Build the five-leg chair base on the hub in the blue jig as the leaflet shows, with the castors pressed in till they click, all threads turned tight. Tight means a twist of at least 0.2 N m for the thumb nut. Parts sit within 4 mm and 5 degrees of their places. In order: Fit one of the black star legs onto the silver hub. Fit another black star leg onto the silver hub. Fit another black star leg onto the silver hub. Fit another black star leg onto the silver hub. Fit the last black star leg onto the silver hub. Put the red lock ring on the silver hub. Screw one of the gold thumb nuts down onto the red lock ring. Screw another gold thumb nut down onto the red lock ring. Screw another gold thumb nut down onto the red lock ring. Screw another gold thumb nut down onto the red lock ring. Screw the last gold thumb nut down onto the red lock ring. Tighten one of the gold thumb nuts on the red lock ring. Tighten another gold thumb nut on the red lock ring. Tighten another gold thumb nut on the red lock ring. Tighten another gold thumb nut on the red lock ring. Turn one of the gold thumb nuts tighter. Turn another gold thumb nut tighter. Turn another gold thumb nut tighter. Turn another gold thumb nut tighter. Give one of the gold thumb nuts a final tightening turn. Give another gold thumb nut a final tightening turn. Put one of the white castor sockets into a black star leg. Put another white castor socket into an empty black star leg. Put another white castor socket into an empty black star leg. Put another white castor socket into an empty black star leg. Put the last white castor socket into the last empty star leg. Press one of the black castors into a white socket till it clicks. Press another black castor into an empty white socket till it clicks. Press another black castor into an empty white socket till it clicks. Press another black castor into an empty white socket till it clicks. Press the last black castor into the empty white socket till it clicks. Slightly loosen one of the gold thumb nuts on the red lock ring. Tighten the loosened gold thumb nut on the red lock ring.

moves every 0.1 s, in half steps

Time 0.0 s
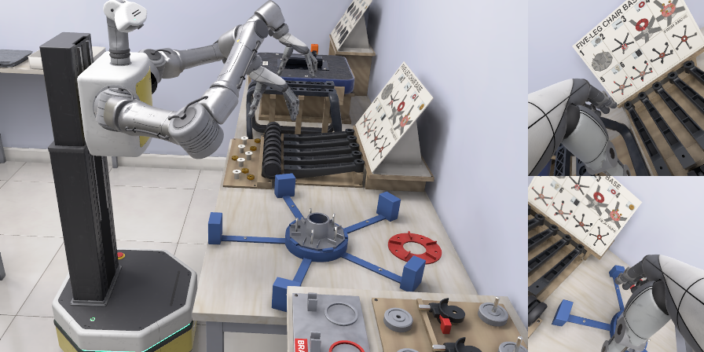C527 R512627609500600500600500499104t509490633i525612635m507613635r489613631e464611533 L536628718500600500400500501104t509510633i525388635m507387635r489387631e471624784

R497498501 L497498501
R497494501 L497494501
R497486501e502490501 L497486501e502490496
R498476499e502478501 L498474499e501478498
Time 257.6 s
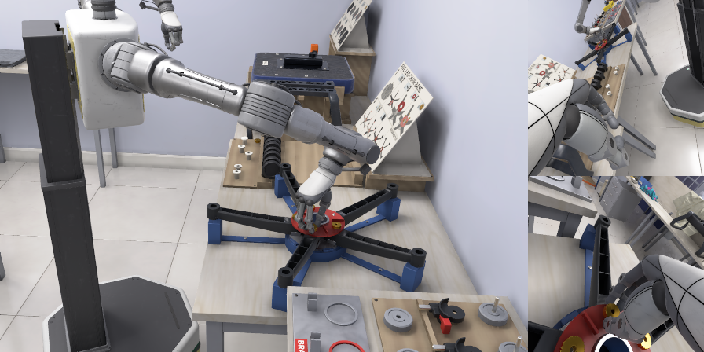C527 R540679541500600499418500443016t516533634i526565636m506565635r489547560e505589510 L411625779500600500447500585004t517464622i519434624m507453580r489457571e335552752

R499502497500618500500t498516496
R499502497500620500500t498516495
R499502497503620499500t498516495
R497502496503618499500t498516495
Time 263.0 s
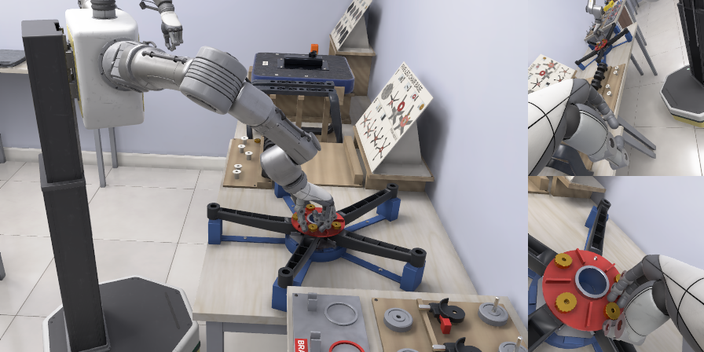C527 R540680541500600500597500523027t515529634i526572636m506572636r489543571e479566486 L411625779500600500447500585004t517464622i519434624m507453580r489457571e335552752

hold
hold
hold
R497500501
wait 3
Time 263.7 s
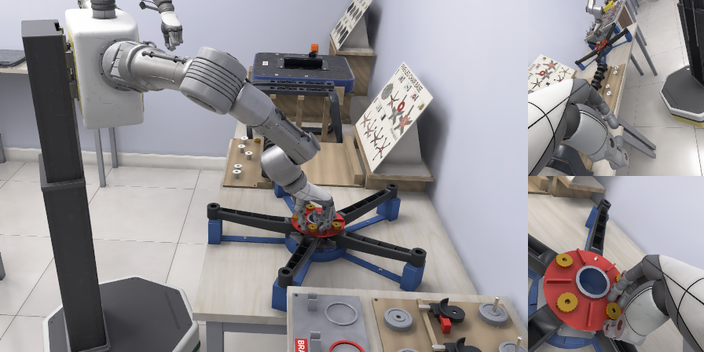C527 R540680541500600500597500523027t515529634i526572636m506572636r489543571e479566486 L411625779500600500447500585004t517464622i519434624m507453580r489457571e335552752

R500498500500502500500t501504500i500495500m500496500
R500498500500504500500t501505500i500494500m500495500
R498500499500506500500t501505500i500493500m500494500
R498500499500508500500t500499500i500493500m500494500
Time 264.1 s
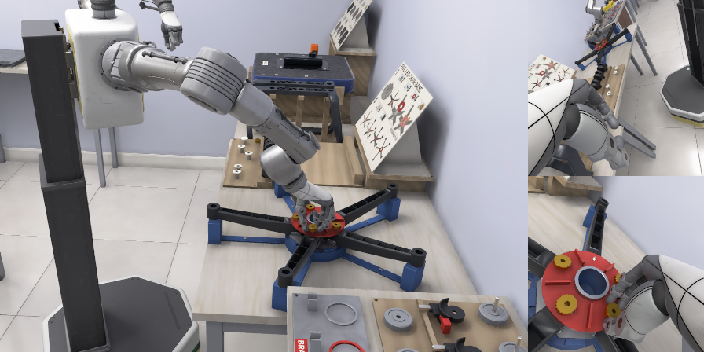C527 R540680541500600500598500520020t515532635i526567636m506567636r489543571e479567487 L411625779500600500447500585004t517464622i519434624m507453580r489457571e335552752

R498500499500514500500t500499500i499498500m500494500
R498500499500520500500t501507498i499496498m500498498
R496500498500534500500t502514496i498494497m500497497r500500497
R496500500500552500500t502518495i499492497m500495496e525510516
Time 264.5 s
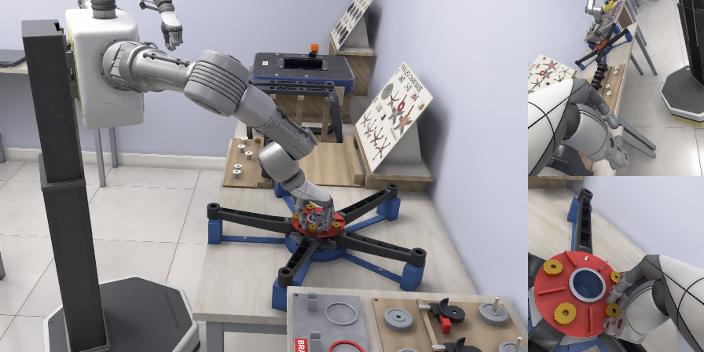C527 R540680541500600501600500499018t516533634i526567636m506567635r489543570e480568487 L411625779500600500447500585004t517464622i519434624m507453580r489457571e335552752

R497500501500580500500t501515497m500494498r500500497
R499498502498604499500t501514496i498491497m500493497r500500497
R501498503497616501500t501514496r500500497
R501500503497620501500t501514496r500500497e573542566
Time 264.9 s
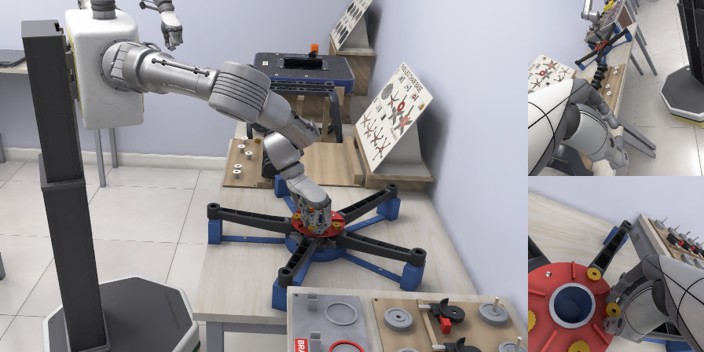C527 R540680541500600501572500430017t516533634i526567636m507566635r490543566e491574495 L411625779500600500447500585004t517464622i519434624m507453580r489457571e335552752

R500500500497620501500t501515496m500494498r500500497
R499498502497618501500t501515496r500501497
R500498500499618502500t501515496r500501497
R500498500500620500500t501515496
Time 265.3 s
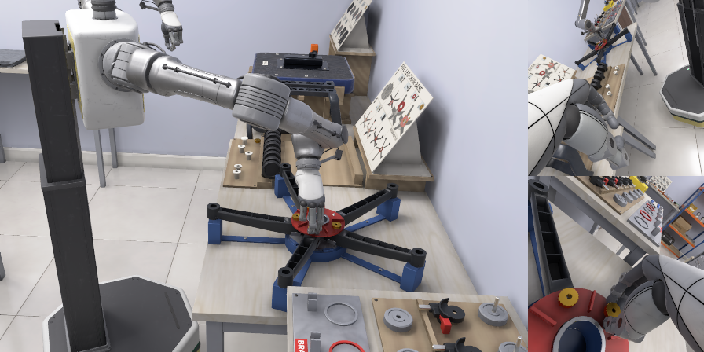C527 R540680541500600500492500400017t516533634i526567636m507567635r489544562e502583506 L411625779500600500447500585004t517464622i519434624m507453580r489457571e335552752

R500500500500618500500t501514496r500501498
R500500500499618502500t501514496
R500498500502618501500t501514496m499493497r499501499
R501500498500618500500t501514496r499502499
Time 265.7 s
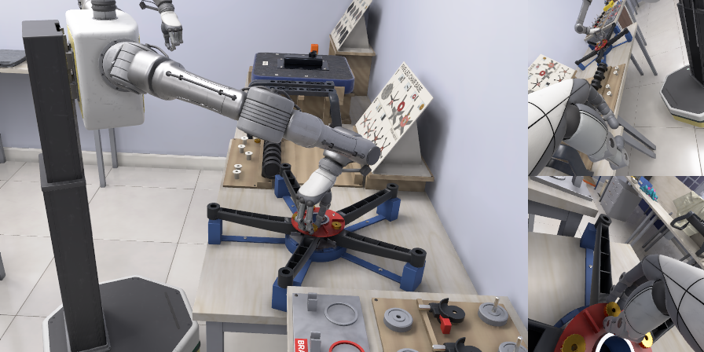C527 R540680541500600500418500443017t516533634i526567636m507567635r489545561e504591510 L411625779500600500447500585004t517464622i519434624m507453580r489457571e335552752

R501500498500618500500t501514496i499490497
R501498498503618499500t501514496e480520475
R499498497503618499500t501514496
R499500497501616498500t501514496
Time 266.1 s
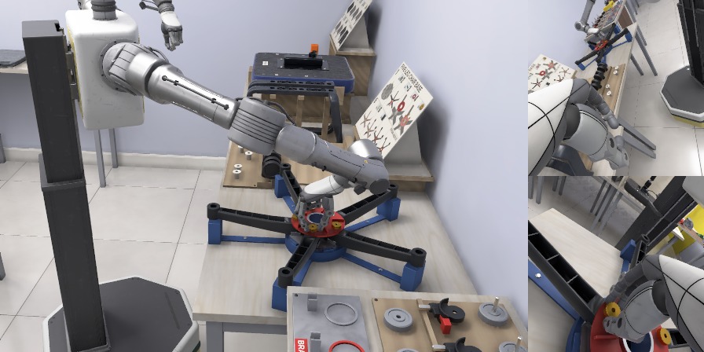C527 R540680541499600499404499527017t516533634i527567636m506566635r489547560e500596505 L411625779500600500447500585004t517464622i519434624m507453580r489457571e335553752

R499500497501618498500t501514496
R497498496502616496500t501514496
R497498496504618497500t501514496m500494498
R496500498504618497500t501514496
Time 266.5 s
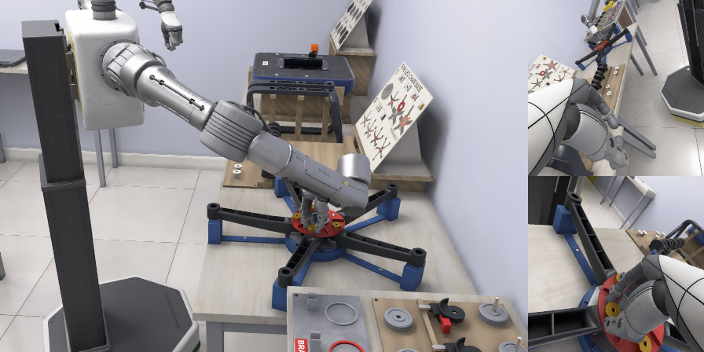C527 R540680541499600499459500591017t516533634i527567636m506566635r489547560e487594491 L411625779500600500447500585004t517464622i519434624m507453580r489457571e335553752

R496500498501618498500t501514496
R496498498501614498500t501514496
R496498498502588496500t501515496
R496498498502558496500t501515496
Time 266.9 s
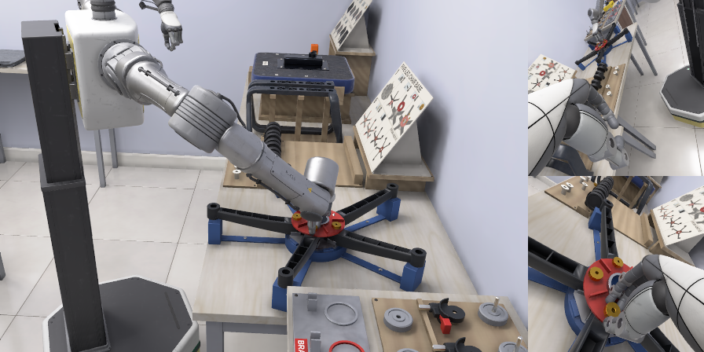C527 R540680541499600500530501595017t516533634i527566636m506566635r489547560e474584481 L411625779500600500447500585004t517464622i519434624m507453580r489457571e335553752

R497498501502530496500t501515496
Rt501513496i498492498m500495498
Rt501511497i498493498m500496498
Rt501511497m500497498
Rt500508498i499495499m500497499
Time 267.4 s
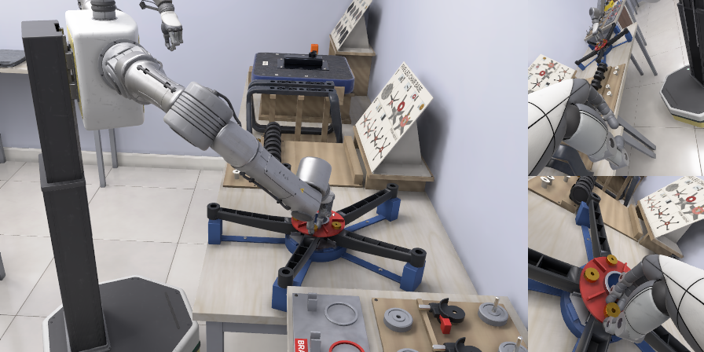C527 R540680541500600501538499592018t516532634i526567636m507566635r489547560e472582480 L411625779500600500447500585004t517464622i519434624m507453580r489457571e335553752

Rt500503500i500498500m500499500
R498496499t500499500i501500500m500500501
R498494499i500501500m500501500
R498492499500496500500
R498488499500474500500t500500499i499501499m500501499
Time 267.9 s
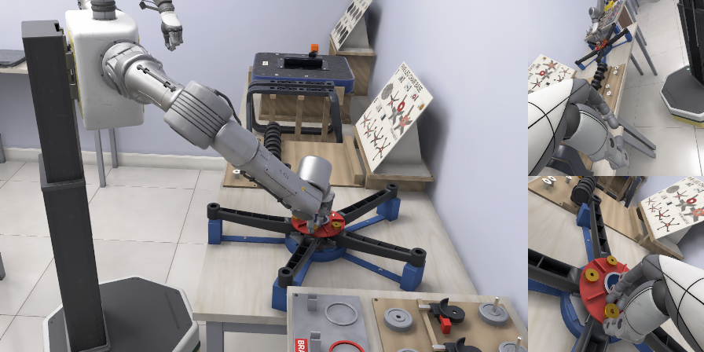C527 R540679541500600500535500594021t515531634i527568636m507568636r489547560e472581480 L411625779500600500447500585004t517464622i519434624m507453580r489457571e335553752

R498486499500444500500t500497500i500503500m500503500e526512514
R498490499500414500500t499496500i500504500m500504500e549534527
R500496500500394500500t500497500i500504500r500499502
R501500498497384501500t500500499r501497506
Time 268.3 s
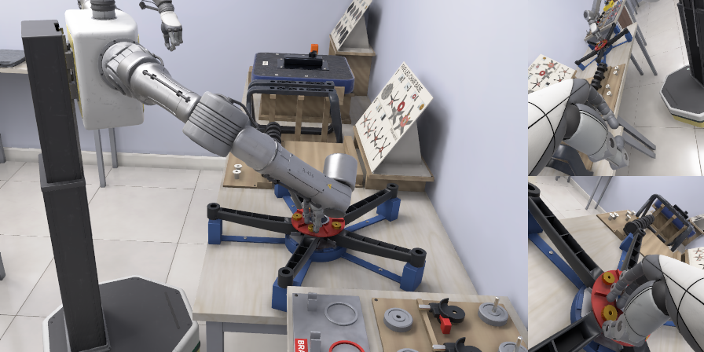C527 R540677541501600501481499598028t515528634i527572636m507571636r489547560e480588485 L411625779500600500447500585004t517464622i519434624m507453580r489457571e335552752

R500498500497380501500t500501500m500501500r501497507
R500498500496380503500i499500500r501498507
R499498502496380503500r500499505
R499498502497382501500r500500504
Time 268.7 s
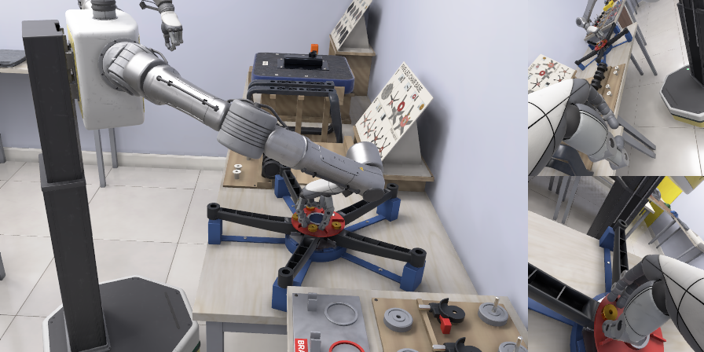C527 R540678541501600502407500537028t515529634i526573636m507572636r490543569e495595499 L411625779500600500447500585004t517464622i519434624m507453580r489457571e335552752

R499498502497382501500
R499498502496380500500
R499496502496380500500
R497496501496382500500e522470526
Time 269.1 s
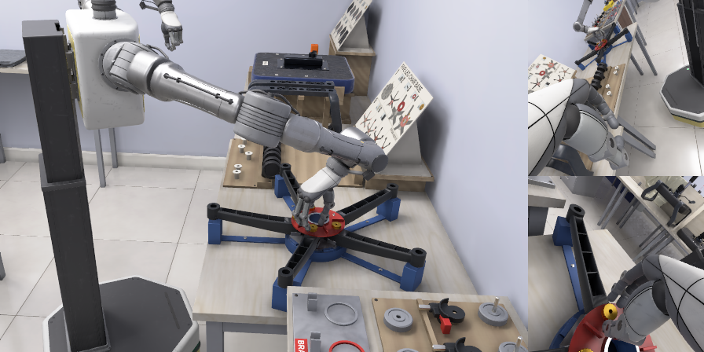C527 R540677541500600501412501452027t515529634i526572636m507572636r490544571e502593508 L411625779500600500447500585004t517464622i519434624m507453580r489457571e335552752

R497498501497382501500
R498498499497380501500
R498498499497380501500
R498498499498380499500
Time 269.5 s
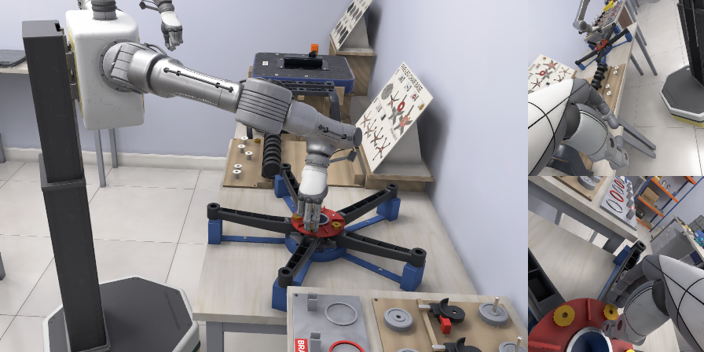C527 R540677541499600500482500402027t515529634i526572636m507572636r490544571e503586508 L411625779500600500447500585004t517464622i519434624m507453580r489457571e335553752

R496498498498382499500
R496498498501382498500
R498498499501382498500e455456453
R496498498500380500500
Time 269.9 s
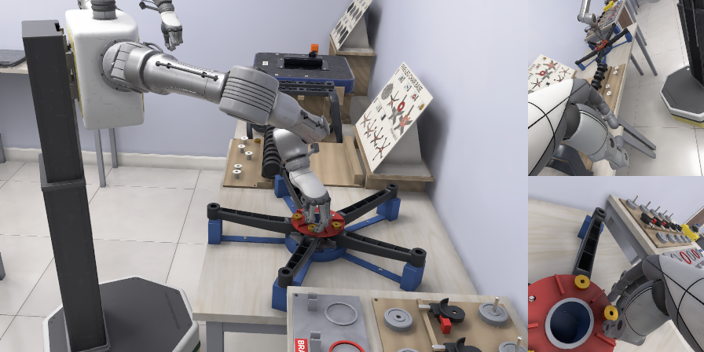C527 R540677541500600500564500423027t515529634i526572636m507572636r490544571e495577499 L411625779500600500447500585004t517464622i519434624m507453580r489457571e335552752

R496498498500380500500
R495500497501382498500
R495500497503384499500
R496500498503402499500
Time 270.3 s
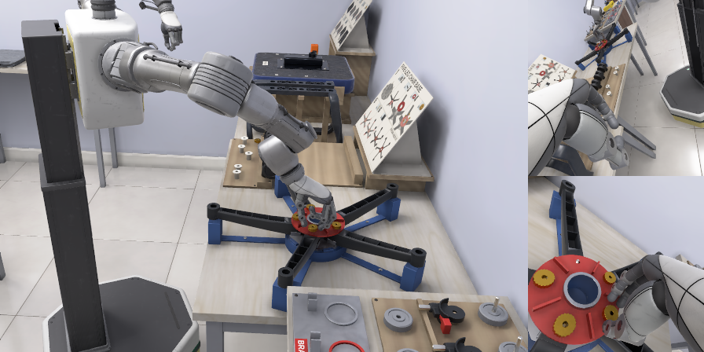C527 R540678541499600498600501498027t515529634i526572636m507572636r490544571e482569488 L411625779500600500447500585004t517464622i519434624m507453580r489457571e335552752

R497504496504426497500
R497508496504458497500
R497512496
R498508499502498501500
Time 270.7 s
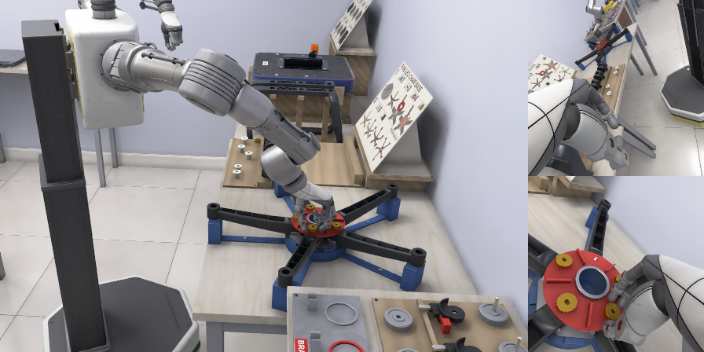C527 R540680541500600500597500523027t515529634i526572636m507572635r490544571e478567486 L411625779500600500447500585004t517464622i519434624m507453580r489457571e335552752

R498502499
hold
hold
R498500499500502500500t500502500i500497500m500499500
R498500499500504500500t501505500i500494500m500495500
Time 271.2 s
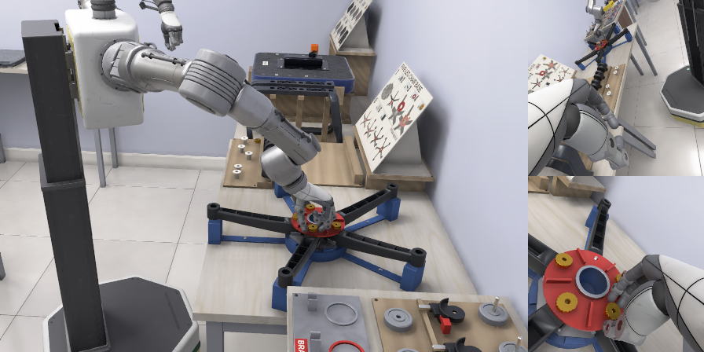C527 R540680541500600500597500523027t515529634i526572636m507572635r490544571e479567486 L411625779500600500447500585004t517464622i519434624m507453580r489457571e335552752

R498500499500506500500t501505500i500494500
R498498499501510498500t501505500i500493500m500495500
R498498499501514498500t500502499i500498499m500499499
R498498499500520500500t501507498i499496498m500497498r500500499
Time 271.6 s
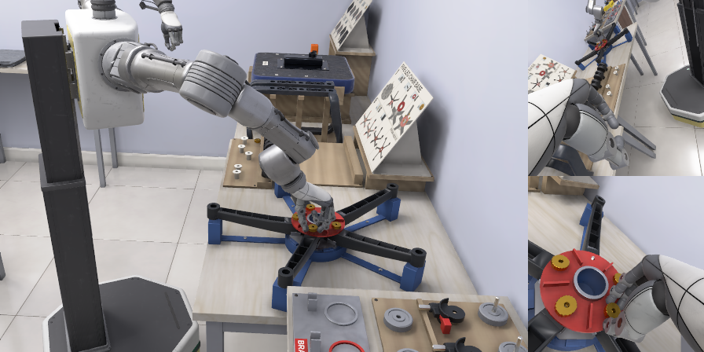C527 R540680541501600500599499516020t515531635i526567636m507568636r490544571e479568486 L411625779500600500447500585004t517464622i519434624m507453580r489457571e335552752

R498500499500534500500t501513496i499494497m500495497r500500497e518506512
R499498502500552500500t501515496i499493498m500493498
R499498502500580500500t501513496m500494498r500500497
R499498502500604500500t501514496m500494498r500500497
